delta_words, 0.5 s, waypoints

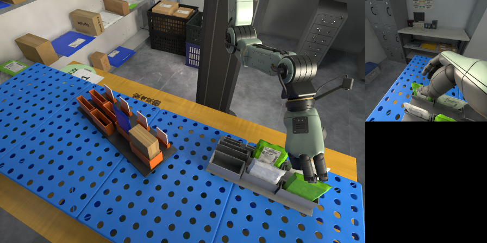R 362 491 264, 50 83 -24, -44 1 -90, 34, tips 19 30 149, 31 83 150, 8 82 150, -13 48 80. Camera 774, 1 76 65, 100 -1 0

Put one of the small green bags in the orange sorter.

R right 8 down 25 near 3 tipnear 1 tipright 1 close 1t500500500m500499500r500500500
